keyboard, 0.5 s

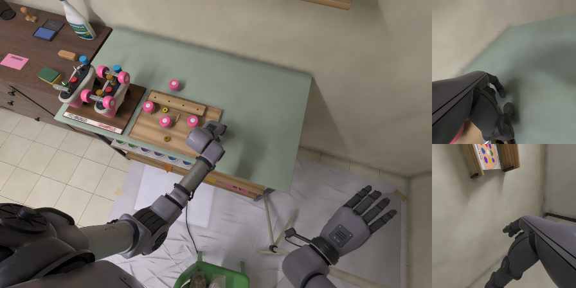R 369 570 44, 82 44 37, 18 -80 57, 96, tips 15 -12 123, 26 105 124, 5 106 125, -16 106 122, -40 102 103. L 5 861 358, 1 100 0, -47 1 -88, 19, tips 15 -23 108, 23 -70 110, 5 -43 74, -11 -40 66, -27 -38 59. Base. Head 33 69. Camera 869, 0 93 36, 100 0 0

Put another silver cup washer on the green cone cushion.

L> f11 w1 x3 thumb 0 -4 0 index 0 4 0
